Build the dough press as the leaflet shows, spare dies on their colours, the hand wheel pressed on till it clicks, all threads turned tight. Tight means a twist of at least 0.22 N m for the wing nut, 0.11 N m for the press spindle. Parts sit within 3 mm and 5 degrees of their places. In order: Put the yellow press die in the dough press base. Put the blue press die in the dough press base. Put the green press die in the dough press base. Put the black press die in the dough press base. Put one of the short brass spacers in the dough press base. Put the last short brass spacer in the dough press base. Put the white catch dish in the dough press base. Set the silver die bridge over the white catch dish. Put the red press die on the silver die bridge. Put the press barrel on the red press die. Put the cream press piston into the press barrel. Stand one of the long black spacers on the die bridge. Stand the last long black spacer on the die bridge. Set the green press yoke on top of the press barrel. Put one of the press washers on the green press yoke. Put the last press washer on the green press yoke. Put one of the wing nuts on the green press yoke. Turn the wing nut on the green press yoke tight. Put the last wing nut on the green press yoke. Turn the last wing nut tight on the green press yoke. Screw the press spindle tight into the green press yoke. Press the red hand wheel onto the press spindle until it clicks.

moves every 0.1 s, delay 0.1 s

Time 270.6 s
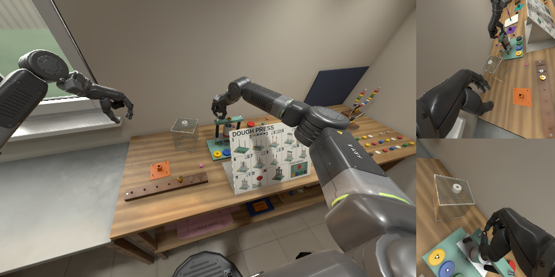C543 R516605404500600500443500582004t518533607i519558608m506544565r490542558l478541553e579559323 L422575358500600500436500423027t515474625i524432625m506432625r490460566l479461559e387556272 E485542

R500502499
R500501499
hold
R501501498
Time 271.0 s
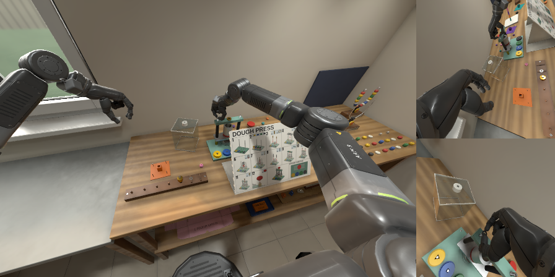C543 R516607404500600500443500582004t518533607i519558608m506544565r490542558l478541553e579560323 L422575358500600500436500423027t515474625i524432625m506432625r490460566l479461559e387556272 E485542

R500503499
R500504499
R500504499
R500504499
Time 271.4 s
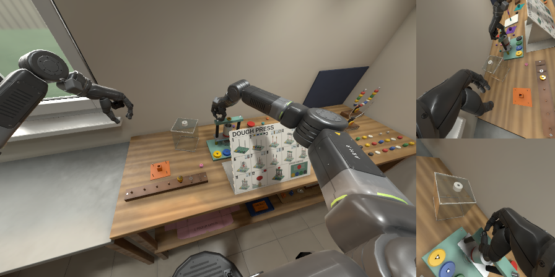C543 R516608404500600500443501582004t518532607i519558608m506544565r490542558l478541553e579561323 L422575358500600500436500423027t515474625i524432625m506432625r490460566l479461559e387556272 E485542

R500504499
R500503498
R501503498
R501502499
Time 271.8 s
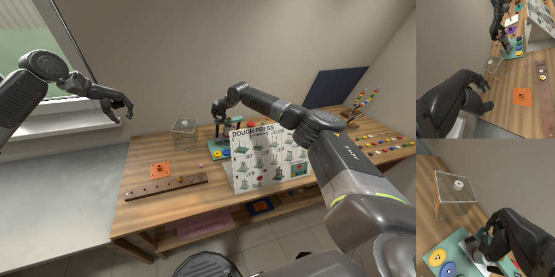C543 R516610403500600500443501582004t518532607i519558608m506544565r490542558l478541553e579562323 L422575358500600500436500423027t515474625i524432625m506432625r490460566l479461559e387556272 E485542

R500501499
hold
hold
hold
Rt501502499i500498499
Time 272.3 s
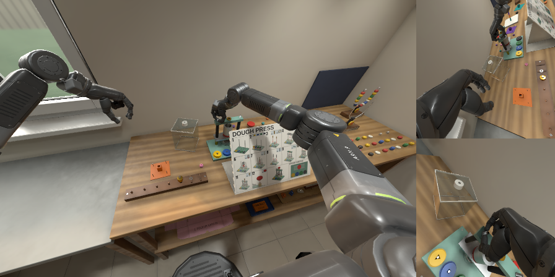C543 R516611404500600500443500582004t518532607i519558608m506544565r490542558l478541553e579562323 L422575358500600500436500423027t515474625i524432625m506432625r490460566l479461559e387556272 E485542

R500500499t500500501i500499500
Rt500499500i500501500
Rt500498500i500502500
Rt500497500i500503500
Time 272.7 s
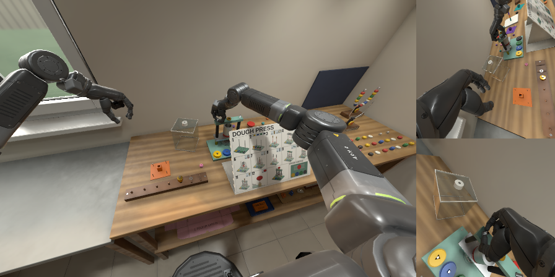C543 R516611404500600500443500582004t518532607i519558608m506544565r490542558l478541553e579562323 L422575358500600500436500423027t515474625i524432625m506432625r490460566l479461559e387556272 E485542

Rt500496500i500504500
Rt500491501i499510500m500499504r500499502l500500502
R501498498t499491501i498510500m500500506r500499504l500500503
R500493494t499493500i498509500m500500506
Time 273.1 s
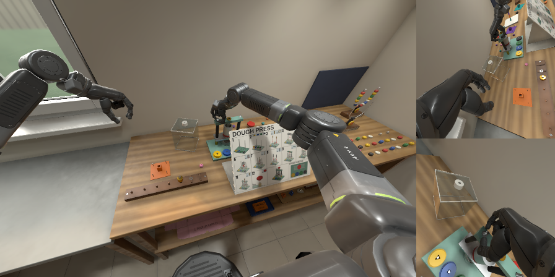C543 R516611404500600500443501582014t518526607i518566607m506543567r490542559l478541554e579562323 L422575358500600500436500423027t515474625i524432625m506432625r490460566l479461559e387556272 E485542

R497489488500501500500t499497499i499503500m500500505r500500504l500500503
R491492474500503500500t500502499i500499500m500500504r500500502e513493496
R487498460500505500500t500504499i500497500r500500502e518495494
R485503451500506500500t500504500r500500502l501500501e519497493
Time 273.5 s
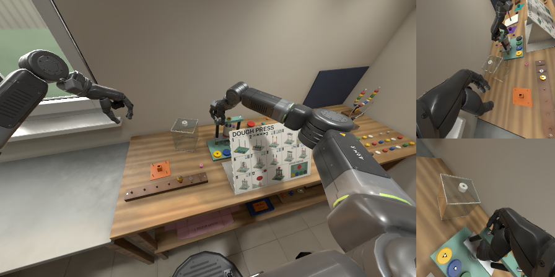C543 R513609397501600500445501584020t517522606i517570607m506544573r490541563l478541557e582561322 L422575358500600500436500423027t515474625i524432625m506432625r490460566l479461559e387556271 E485542

R483504448500506500500
R482504447500506500500
R482505447500506500500r500499501l500499501
R483505447499506501500
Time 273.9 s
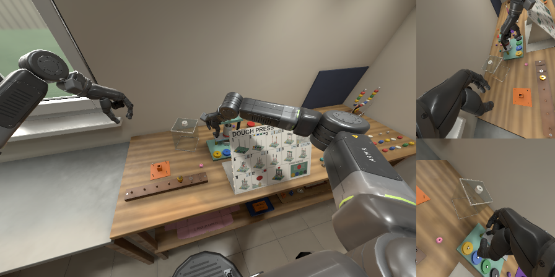C543 R507611376501600501452500588016t517525606i517569608m506544574r490541565l479540558e589560320 L421575358500600500436500423027t515474625i524432625m506432625r490460566l479461559e387556272 E485542

R483505448499506501500
R482508449500506500500l501499501e490503504
R479514451500506500500
R477522458500505500500
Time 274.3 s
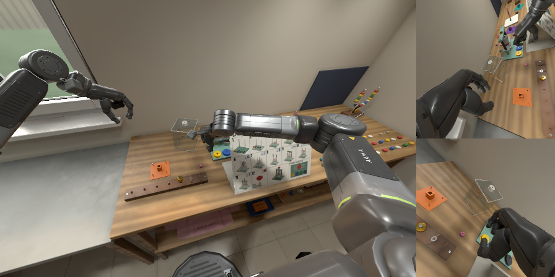C543 R499614356500600501460499592016t517526606i517569608m506544574r490540566l479539560e589562320 L421575358500600500436500423027t515474625i524432625m506432625r490460566l479461559e387556272 E485542

R476531465499503500500
R475540475499502500500
R476544483
R478544488e474525501
